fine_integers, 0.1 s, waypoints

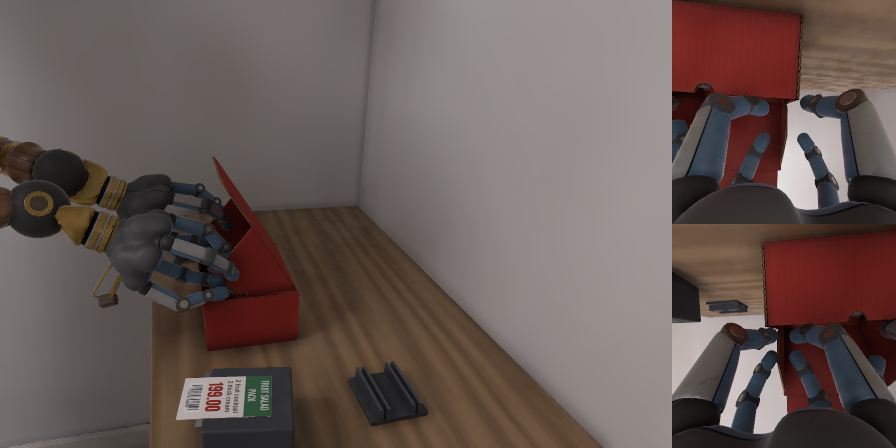R 624 -168 130, 89 -3 -46, 37 65 66, 32, tips 0 -26 179, 25 0 178, 0 26 179, -26 0 179. L 628 9 134, 89 1 -46, -35 66 -67, 70, tips 0 45 179, 39 -3 176, 0 -45 179, -45 0 179. Base. Camera 545 -928 532, 31 87 -37, 95 -31 6
62391,-16815,13043,8890,18849,4980,3177,0,-2569,17906,2533,-23,17837,-33,2568,17863,-2606,9,17855,62836,872,13362,-8711,18976,-5205,7008,0,4490,17899,3917,-343,17639,28,-4478,17897,-4488,-15,17882,0,0,0

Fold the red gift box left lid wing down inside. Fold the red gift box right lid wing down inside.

62488,-16867,12997,8895,18851,4986,3342,0,-2641,17826,2548,-35,17835,-48,2550,17813,-2636,53,17876,62630,719,12979,-8622,19031,-5094,7075,0,4530,17914,5906,258,17919,30,-4522,17909,-4506,-16,17877,-29,-6,-5
